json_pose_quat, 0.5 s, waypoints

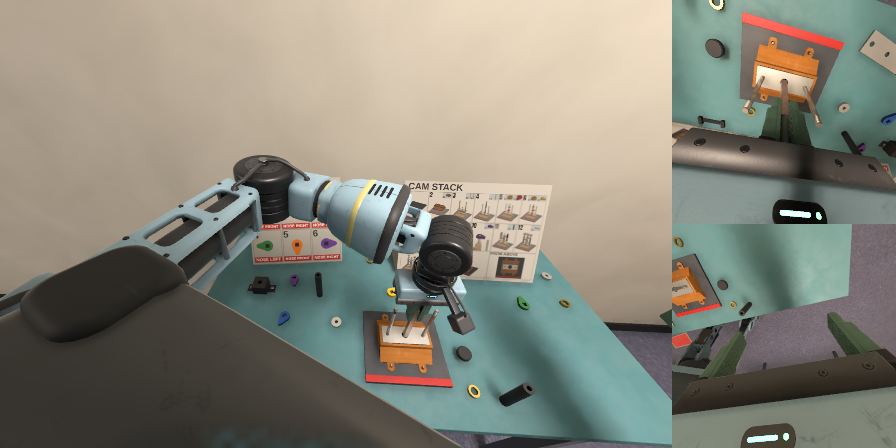R 446 -344 316, 1 1 -100, 42 -91 -1, 109. L 378 1 148, 1 0 -100, -42 91 0, 9. Base. Camera 92 39 598, 68 35 -65, 46 -89 0
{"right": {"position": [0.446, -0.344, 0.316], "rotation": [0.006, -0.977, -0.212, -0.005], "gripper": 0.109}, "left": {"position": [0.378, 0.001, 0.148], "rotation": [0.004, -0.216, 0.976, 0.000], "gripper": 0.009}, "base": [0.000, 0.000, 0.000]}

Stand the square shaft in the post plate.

{"left": {"position": [0.378, 0.001, 0.138], "gripper": 0.000}}
